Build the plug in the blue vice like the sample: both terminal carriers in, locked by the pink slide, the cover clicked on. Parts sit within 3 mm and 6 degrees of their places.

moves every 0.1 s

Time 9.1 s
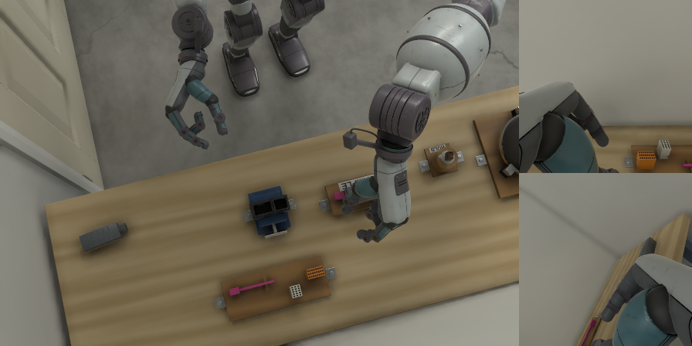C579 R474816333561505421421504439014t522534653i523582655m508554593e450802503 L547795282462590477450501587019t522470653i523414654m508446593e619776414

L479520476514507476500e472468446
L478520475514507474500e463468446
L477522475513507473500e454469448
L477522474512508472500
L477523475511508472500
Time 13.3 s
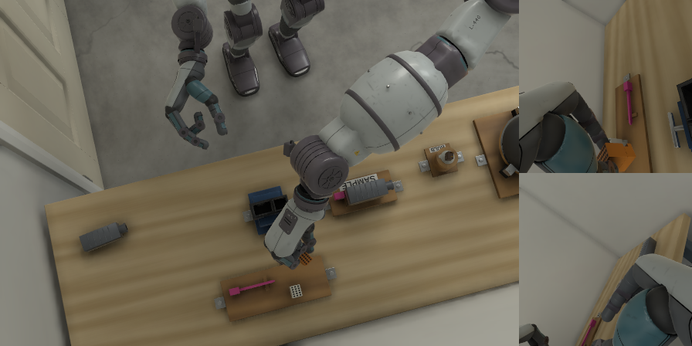C579 R474816333561505421421504439014t522534653i523582655m508554593e450802503 L521812269532588465576499566006t521459653i524423654m509444579e606737379

L493493512505530504500
L494494510504526503500
L494495509502525502500
L494495509501525502500
L494495509501525501500
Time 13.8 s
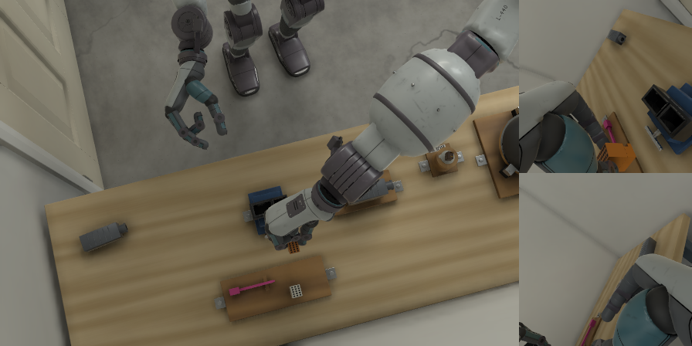C579 R474816333561505421421505439014t522534653i523582655m508554593e450802503 L516809275509590458598499520006t521459653i524423654m509444579e612728379

L493495510500526501500e498527507
L492496512498530501500e495535508
L492497513496533501500e490529505
L491495513495534502500e486518501
L491497513495535503500e482512497
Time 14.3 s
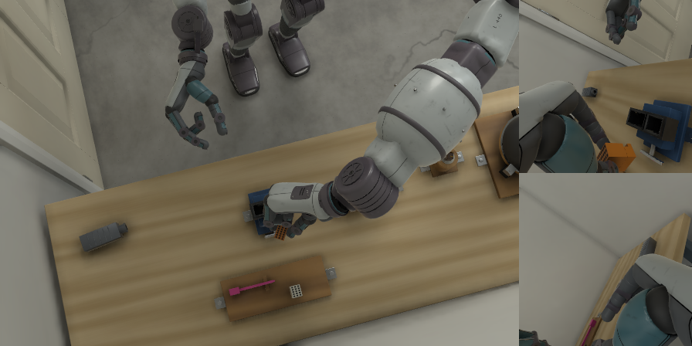C579 R474816332561505421421504439014t522534653i523582655m508554593e450802503 L511806282483588455593500463006t521459653i524423654m509444579e609741382

L491501514496535504500e477511493
L490501513496535504500e472506489
L490500511497535503500e465500485
L489502511498534503500e459496482
L489505511499530502500e460491482
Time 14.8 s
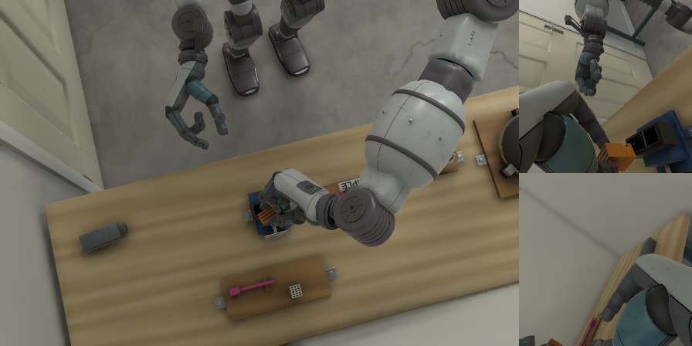C579 R474816333561505421421504439014t522534653i523582655m508554593e450802503 L505806290451582471551500414006t521459653i524423654m509444579e594744377

L491505509500524501500e463488484
L493505507501517500500e471492488
L495505505501510499500e481497493
L498504502500504499500e491499497
hold
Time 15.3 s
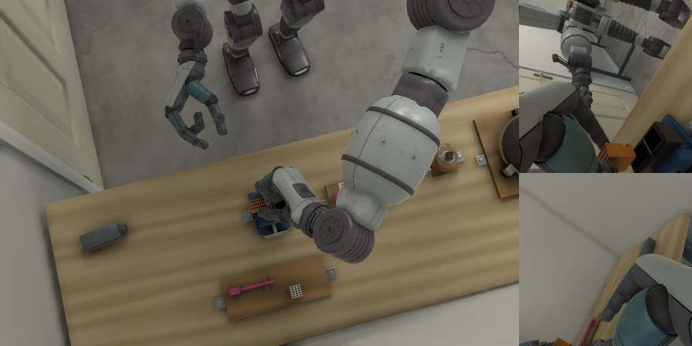C579 R474816333561505421421505439014t522534653i523582655m508554593e450802503 L502809294444581486525501403006t521459653i524423654m509444579e581741372

hold
hold
hold
hold
L501501500
L503502501
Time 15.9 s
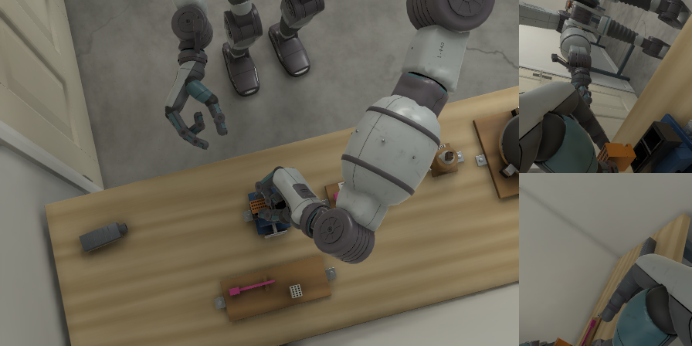C579 R474816333561505421421504439014t522534653i523582655m508554593e450802503 L502809294444582486525500403006t521459653i524423654m509444579e581741372

L505503501500500499500
L505504500
L503504500
L501505500
L500506500
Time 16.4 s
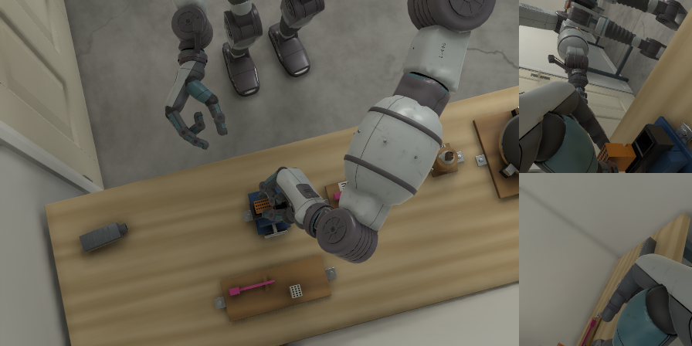C579 R474816333561505421421504439014t522534653i523582655m508554593e450802503 L504811294445582486525500403006t521459653i524423654m509444579e582741372

L500506500
L500505500
L500505500
L500507500
L500506500
